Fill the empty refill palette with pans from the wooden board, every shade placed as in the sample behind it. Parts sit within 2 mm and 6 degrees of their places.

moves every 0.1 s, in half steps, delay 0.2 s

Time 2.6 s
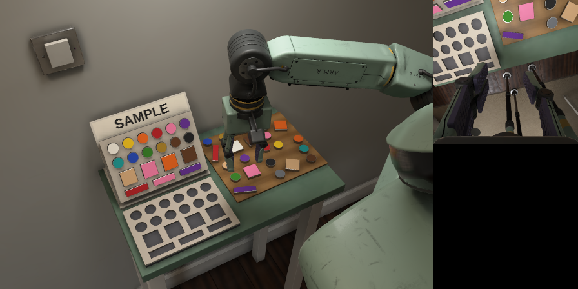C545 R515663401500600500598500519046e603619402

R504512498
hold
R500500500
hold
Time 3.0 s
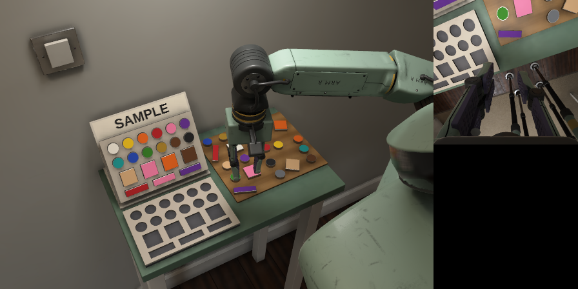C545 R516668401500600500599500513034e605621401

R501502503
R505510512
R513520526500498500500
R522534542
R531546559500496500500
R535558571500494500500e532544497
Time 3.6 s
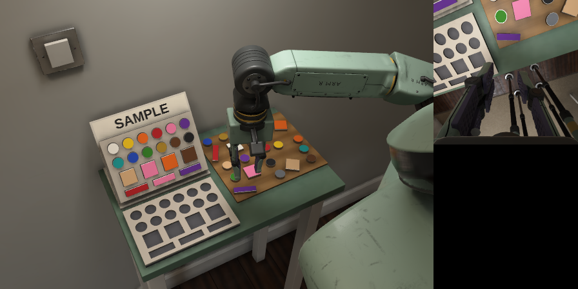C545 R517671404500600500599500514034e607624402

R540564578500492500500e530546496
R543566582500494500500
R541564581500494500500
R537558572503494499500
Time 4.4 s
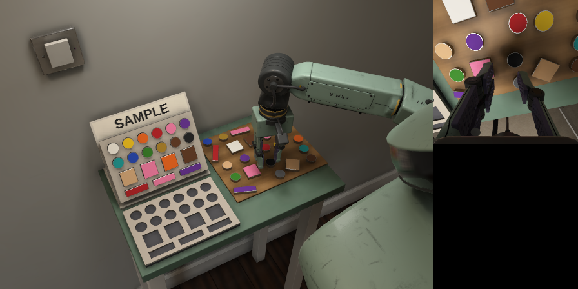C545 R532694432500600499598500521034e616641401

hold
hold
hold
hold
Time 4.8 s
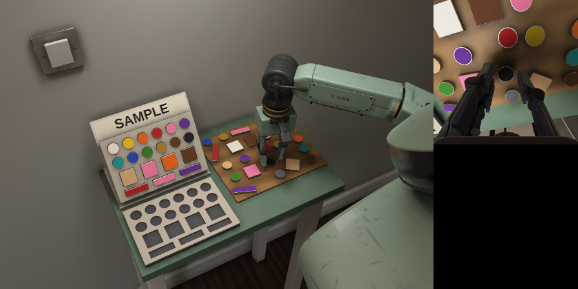C545 R534696436500600500598500522034e617643401

R500508500
R500516500
R500520500
R500514500
R500508500
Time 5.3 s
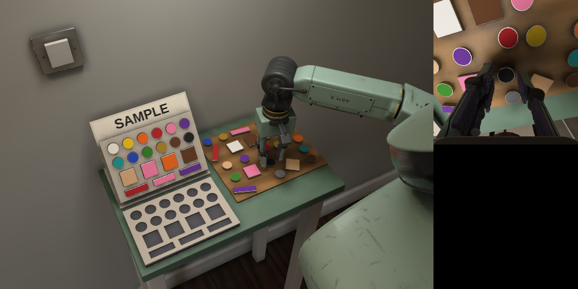C545 R534699436500600500598500522034e617644401

hold
hold
R500500500500498500486
hold
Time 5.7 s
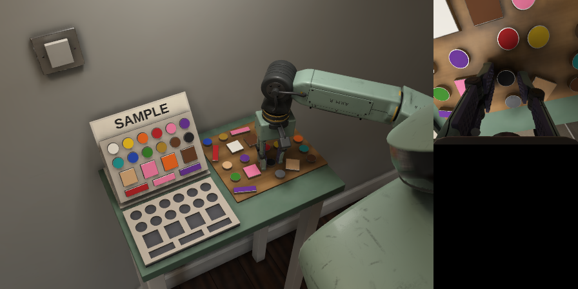C545 R534700436500600500598500522034e617644401

R500500500500500500500
hold
hold
hold
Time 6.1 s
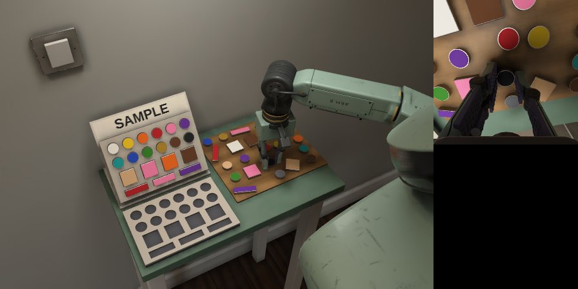C545 R534700436500600500598500522025e617644401

R500498500500500500493
R500488500500500500504
R498476499
R487470490
R474470481
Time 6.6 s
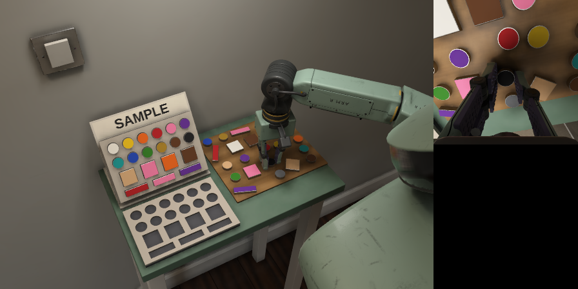C545 R534699436500600500598500522024e617644401

R455478465
R438484451
R425492441
R417496436
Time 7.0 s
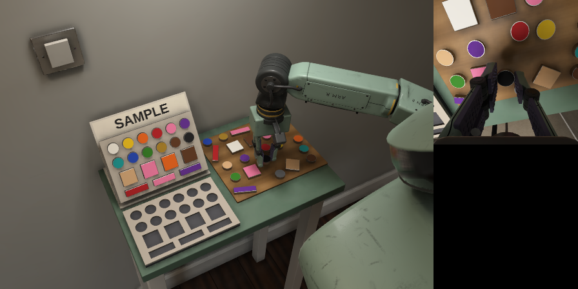C545 R528693432500600500598500522024e614640403

R413500431
R416502433
R424506440
R435510449
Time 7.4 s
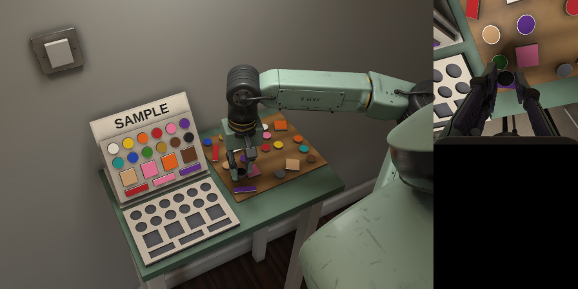C545 R512692419501600500598499522024e601637410

R455514465
R472514480
R489510491
hold
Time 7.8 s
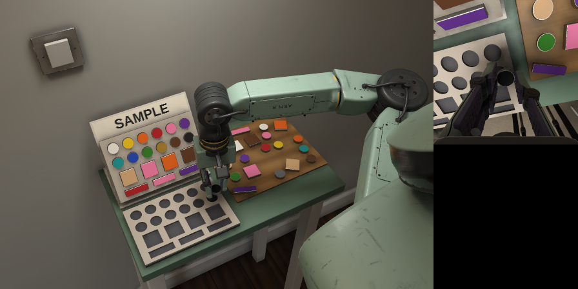C545 R498694409501600500598499522024e588635416

R500500500
hold
R500502500
R500506500
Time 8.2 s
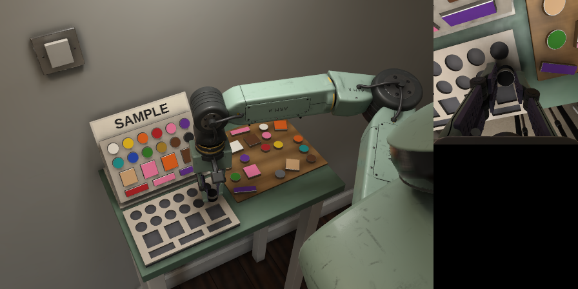C545 R496695407500600500598500522024e587636416

R502512501
R502514501
R500512500
R500508500
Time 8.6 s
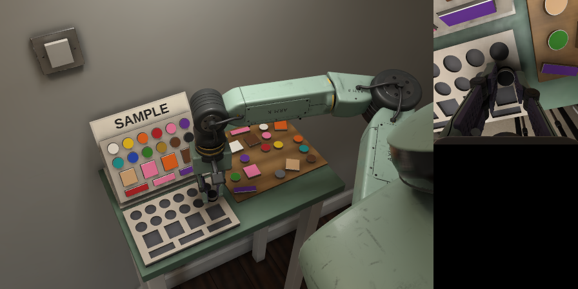C545 R497698408500600500598500522024e587636416

R500506500500500500510
R500504500500500500505
hold
hold
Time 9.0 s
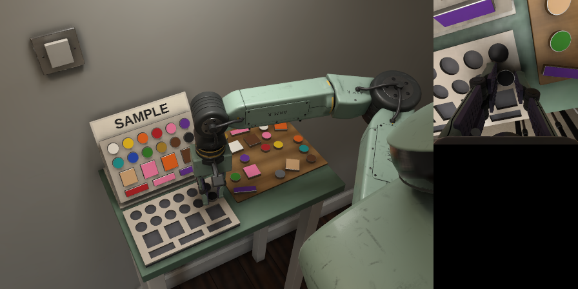C545 R497699408500600500598500522029e587637417

hold
R500490500
R502480501500500500504
R512474507
R525476517
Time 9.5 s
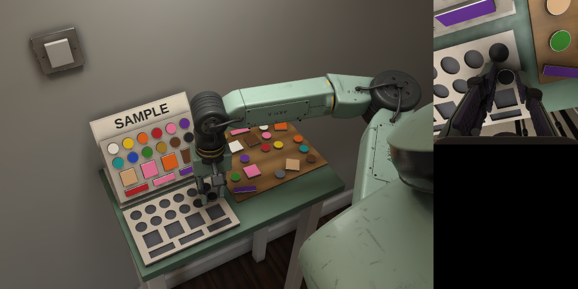C545 R497698408500600500598500522029e587637417

R539484536
R544492555
R534496577499496502500
R516498592499492502500
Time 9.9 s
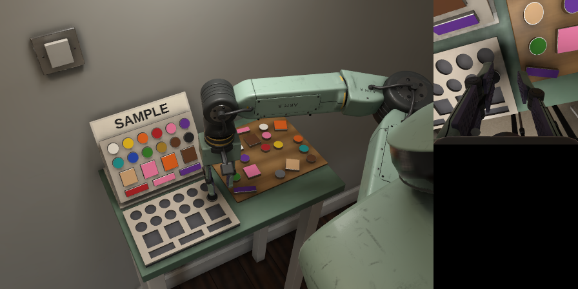C545 R503693413500600500598500522033e592636414

R495500601499488502500
R477502597500484504500
R461502595499480506500
R454502591500478507500
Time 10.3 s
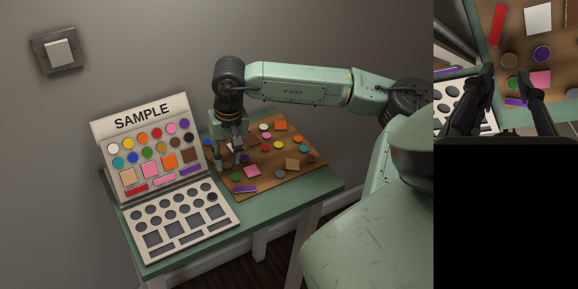C545 R504693434498600498595503530033e593640415

R452506579500480507500
R456512565499482506500
R468516544500488504500
R479516529501492503500
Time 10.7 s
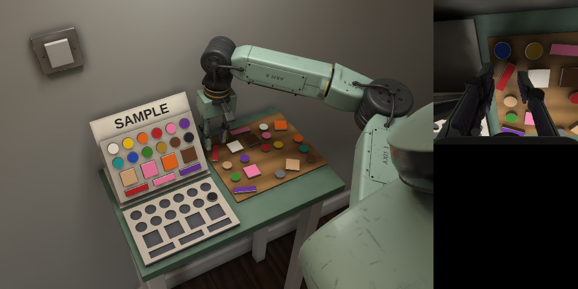C545 R497694449494600496591507541033e585643418

R490510513
R494504503502498501500
hold
hold
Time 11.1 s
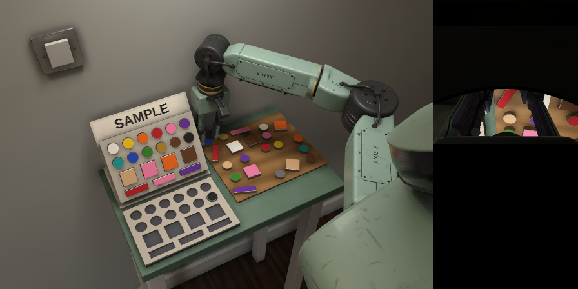C545 R493697455492600495588509546033e579646420

R499508502
R499516502
R499520502
R500516500
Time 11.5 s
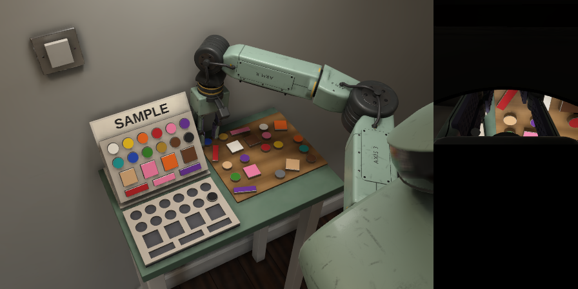C545 R493698455492600496588509546033e579647420

hold
hold
hold
R500500500500500500487
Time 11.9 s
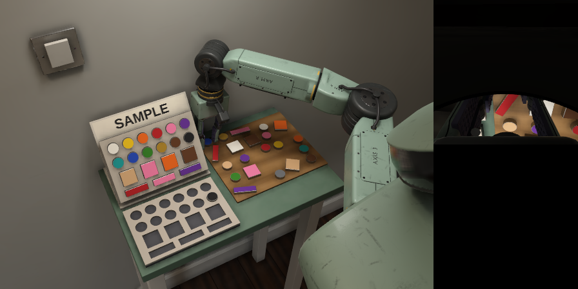C545 R493700455492600496588509546033e579648421

hold
hold
hold
R500500500500500500492
hold
